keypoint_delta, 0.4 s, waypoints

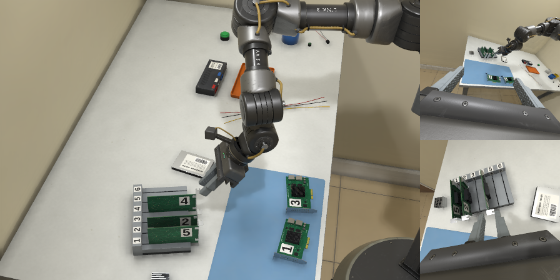R -1 1079 922, -60 80 -10, -8 7 99, 22. L 414 860 602, -83 35 44, 43 -13 90, 110. Camera 1178, 1 71 71, 100 -1 0

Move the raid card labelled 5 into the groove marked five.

R519487440497497498497497498 L500500500
